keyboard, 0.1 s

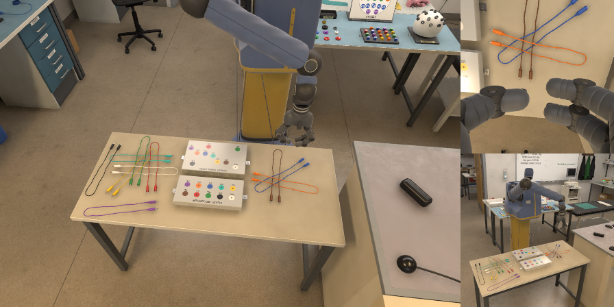R 260 940 847, -1 100 -4, 100 1 -7, 16, tips 0 -20 158, 15 18 160, -15 18 160. Base. Camera 1249, 0 77 64, 100 0 0

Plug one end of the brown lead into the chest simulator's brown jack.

> a7 f25 s7
